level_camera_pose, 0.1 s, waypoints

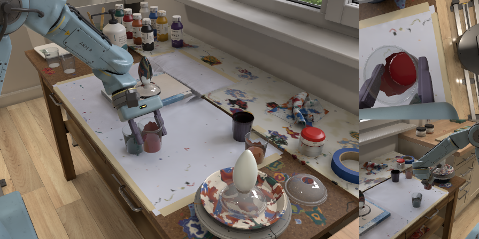R -100 495 695, 35 78 -52, -84 1 -55, 53. Base. Camera 604, -1 54 84, 100 2 0
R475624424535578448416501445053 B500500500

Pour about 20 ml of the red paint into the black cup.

R488622434529586457416501446049 B500501500
